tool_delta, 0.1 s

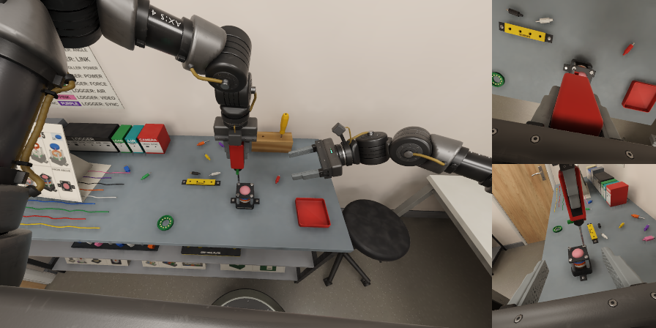R 147 435 366, -93 38 3, 4 0 100, 78. L -27 415 391, 0 100 -1, 100 0 -4, 42. Base. Camera 1519, 0 76 65, 100 0 0

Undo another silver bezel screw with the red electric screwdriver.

R500500500 L499499510500500500490 B500500500
